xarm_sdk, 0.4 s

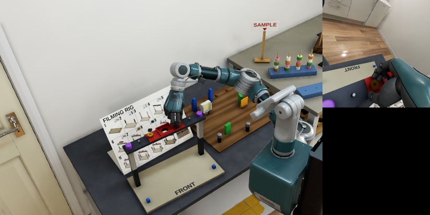R 513 35 1053, 0 -1 -100, -36 93 0, 31, tips 15 24 124, 24 70 125, 6 70 125, -10 41 66, -22 39 60. Base. Camera -286 852 2085, 57 -52 -64, -73 -67 -11
arm.set_servo_cartesian([512.7, 34.8, 1053.0, -179.7, -0.2, -158.7])
arm.set_gripper_position(274)
arm.move_thumb(14.5, 24.0, 123.9)
arm.move_index(23.7, 69.8, 124.9)
arm.move_middle(6.3, 70.1, 125.2)
arm.move_ring(-9.9, 40.7, 66.3)
arm.move_little(-21.5, 38.7, 59.7)
base.move(0.0, 0.0, 0.0)

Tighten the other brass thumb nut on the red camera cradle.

arm.set_servo_cartesian([513.6, 36.3, 1053.2, -179.7, -0.1, -121.1])
arm.move_thumb(14.2, 24.7, 123.8)
arm.move_index(23.7, 69.2, 125.3)
arm.move_middle(6.3, 70.2, 125.2)
arm.move_ring(-10.0, 40.7, 66.4)
arm.move_little(-21.3, 38.6, 59.7)
